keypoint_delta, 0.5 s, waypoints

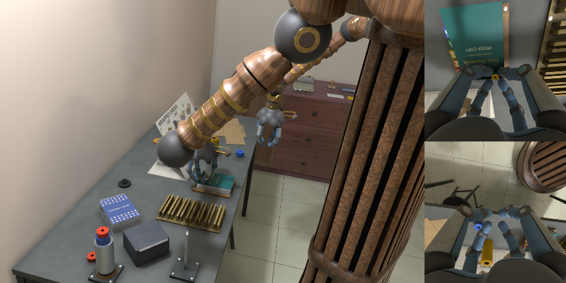R 319 747 1469, 0 100 0, -77 0 -64, 28, tips 0 -24 179, 24 0 178, 0 24 179, -24 0 179. L 15 828 1253, 1 100 0, 44 -1 -90, 23, tips 0 22 179, 21 0 179, 0 -21 178, -22 0 179. Base. Camera 878, 3 46 89, 100 -7 0

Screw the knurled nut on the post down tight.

R500500500496500497503500503t500500500i500500500m500500500r500500500 L502500501526501535469500463t500500500i499500500r500500500 B500500500
